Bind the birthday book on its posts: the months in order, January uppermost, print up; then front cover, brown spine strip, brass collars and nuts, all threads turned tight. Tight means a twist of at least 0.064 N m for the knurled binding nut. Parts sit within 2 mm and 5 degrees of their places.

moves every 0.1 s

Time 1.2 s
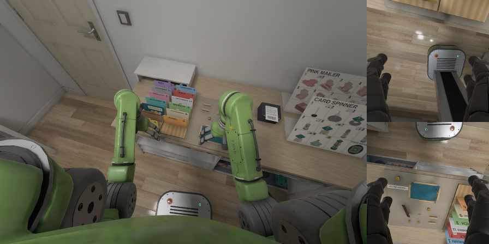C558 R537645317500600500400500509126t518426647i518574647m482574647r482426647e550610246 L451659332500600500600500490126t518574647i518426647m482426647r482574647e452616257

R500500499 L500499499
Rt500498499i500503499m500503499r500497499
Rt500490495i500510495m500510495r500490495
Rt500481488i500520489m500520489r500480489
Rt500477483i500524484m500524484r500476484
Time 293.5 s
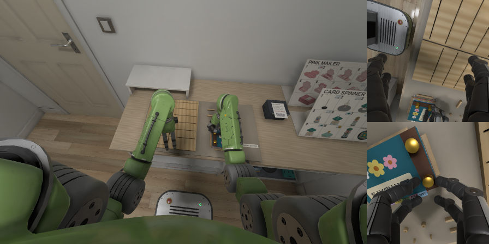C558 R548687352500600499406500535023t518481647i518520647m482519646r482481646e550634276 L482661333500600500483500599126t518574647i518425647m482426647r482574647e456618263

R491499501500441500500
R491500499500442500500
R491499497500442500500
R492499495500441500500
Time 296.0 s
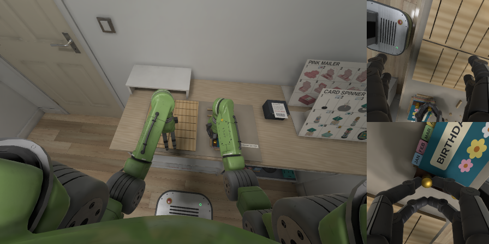C558 R542687347499600499525500403012t518485646i518513645m482505643r482493643e548632270 L482661333500600500483500599126t518574647i518425647m482426647r482574647e456618263

R500498508500558499500t501517493i500480491m500487494
R502498508500559499500t501515494i500481492m500488495r500511495
R504499508500559500500m500489495
R506499506501559500500t500513495i500483493m500491496r500509496
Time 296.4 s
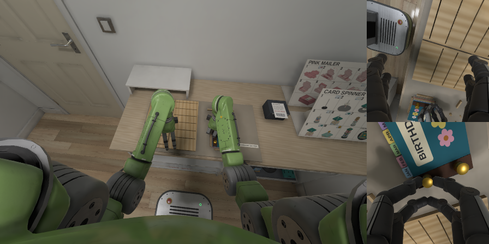C558 R543687350500600499446499416012t518486646i518514646m482504643r482493643e548633274 L482661333500600500483500599126t518574647i518425647m482426647r482574647e456618263

R507499505500558500500t500511496i500484494m500493497r500507498
R508499503500559500500t500509496i500486495m500495498r500506498
R509499502500559500500t500508497i500488496m500497499r500504499
R509499500500558499500t500507497i500490496m500498499r500502499
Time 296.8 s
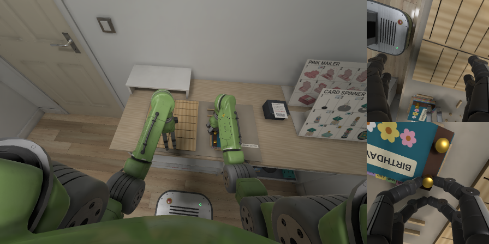C558 R546687352499600500401499483012t518486647i518515646m482505644r482493644e549634275 L482661333500600500483500599126t518574647i518425647m482426647r482574647e456618263

R509499498500558499500t500505498i500491497m500500499r500501500
R509499497500558500500t500504498i500493497m500501500r500499500
R508499495500559500500
R507499493500559500500
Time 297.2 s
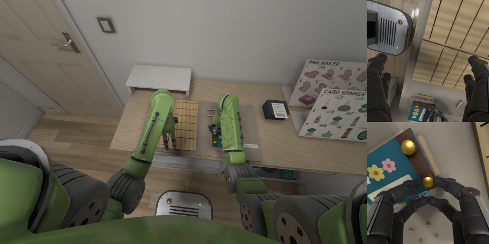C558 R549687351500600500421500561014t518485647i518515646m482507644r482492644e550635275 L482661333500600500483500599126t518574647i518425647m482426647r482574647e456618263

R506499492500559500500t500507497i500489496m500497499r500503499
R505499491500558500500t500509497i500487495m500495498r500505498
R503499490500558500500t500509496i500486494m500494497r500506497
R501499490500558500500i500486495m500495498r500505498
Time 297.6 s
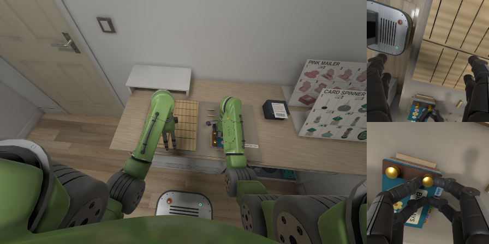C558 R551687348500600500491500600013t518486646i518515646m482505643r482493643e551637272 L482661333500600500483500599126t518574647i518425647m482426647r482574647e456618263

R499499490500558500500t500508497i500488496r500504499
R497499491500555500500t500506498i500491497m500497499r500503499
R498499494500536500500t500502499i500497499m500499499r500501499
R500499498500511500500t500500499i500501500m500501500r500500499
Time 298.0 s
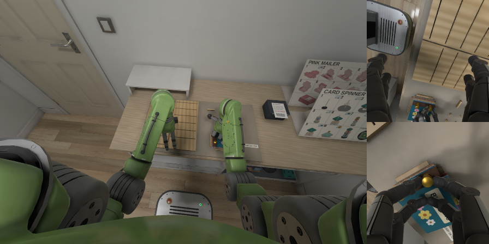C558 R550687345500600500558500582014t518485647i518515646m482506643r482492644e550638269 L482661333500600500483500599126t518574647i518425647m482426647r482574647e456618263

R502499502500480500500t500499500i500502500m500501500r500499500
R503499506500456500500t500499500i500502500m500502500r500498500
R502499508500444500500t500498500i500503500m500503500r500497500
R500500508500441500500t500497500i500503500m500503500r500497500
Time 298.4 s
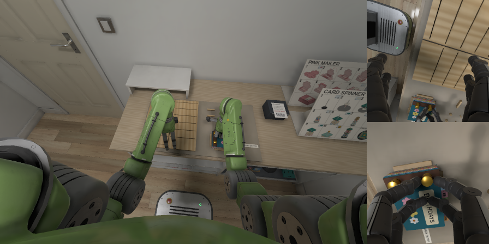C558 R551687347500600500513500599018t518483647i518517646m482508643r482490643e550637271 L482661333500600500483500599126t518574647i518425647m482426647r482574647e456618263

R498500508500441500500i500501500m500503501r500497501
R497500507500441500500t500499500m500507502r500495502
R495499507500441500500i500501500m500508502r500494502
R494499506500441500500m500507502r500494502
